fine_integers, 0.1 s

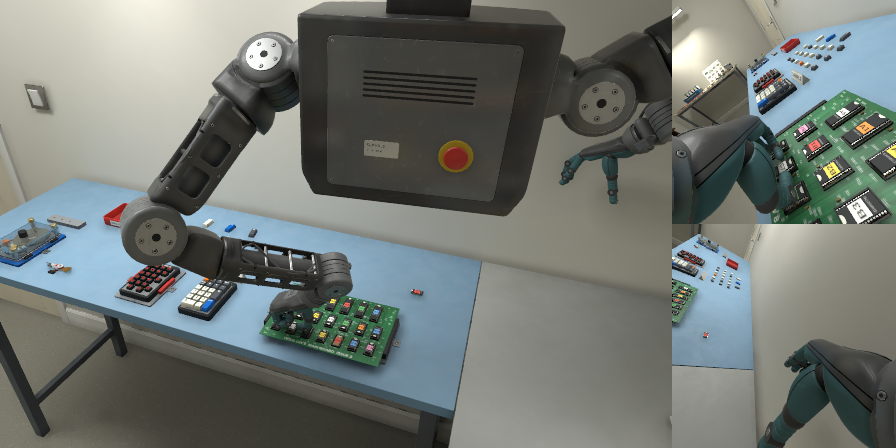R 352 -382 308, 1 0 -100, 64 77 0, 96, tips 15 -12 123, 21 106 124, 4 106 125, -13 107 122. L 43 238 22, 0 0 -100, -14 -99 0, 10, tips 18 -29 106, 18 -63 108, 6 -45 63, -10 -43 56. Base. Camera -736 -37 803, 83 19 -52, 23 -97 1
35249,-38157,30759,10720,29415,-20,9600,1494,-1204,12306,2111,10565,12424,395,10633,12532,-1254,10668,12163,4291,23817,2196,-31310,2183,17,989,1760,-2900,10623,1813,-6311,10770,645,-4468,6306,-1012,-4253,5644,0,0,0

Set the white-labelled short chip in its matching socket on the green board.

35248,-38160,30764,10719,29414,-21,9600,1492,-1200,12307,2112,10562,12425,393,10631,12533,-1256,10666,12164,4296,23827,2289,-31317,2187,17,1082,1768,-2878,10631,1715,-6454,10764,646,-4470,6297,-1010,-4256,5636,-3,-16,0
